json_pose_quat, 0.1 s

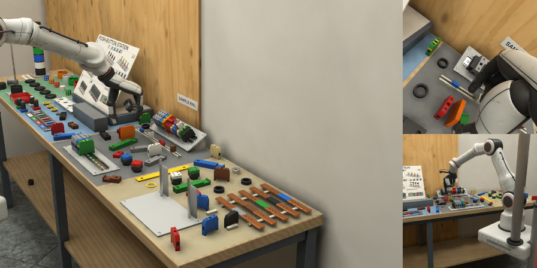R 765 -74 867, 0 0 -100, 92 -40 0, 45, tips 21 21 177, 21 112 178, 9 62 105, -14 57 94, -30 56 84. Base. Camera -709 -1437 1532, 77 53 -34, 57 -82 0
{"arm": {"position": [0.765, -0.074, 0.867], "rotation": [0.000, -0.836, -0.548, 0.001], "gripper": 0.045, "thumb": [0.021, 0.021, 0.177], "index": [0.021, 0.112, 0.178], "middle": [0.009, 0.062, 0.105], "ring": [-0.014, 0.057, 0.094], "little": [-0.030, 0.056, 0.084]}, "base": [0.000, 0.000, 0.000]}

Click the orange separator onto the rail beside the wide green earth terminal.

{"arm": {"position": [0.765, -0.074, 0.863], "rotation": [0.000, -0.837, -0.548, 0.000], "index": [0.022, 0.112, 0.178]}}
